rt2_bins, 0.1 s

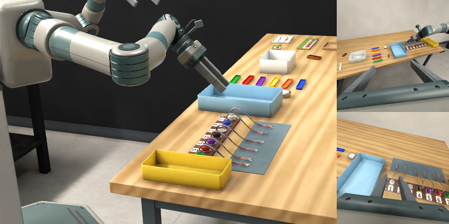R 533 -563 925, 47 -52 -72, -74 -67 0, 40. L 565 -4 1121, 27 -80 -54, -92 -38 11, 128. Camera -455 -1968 1492, 45 82 -35, 86 -50 -5

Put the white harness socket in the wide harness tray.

0 127 128 124 129 127 127 174 128 128 128 128 128 128 0
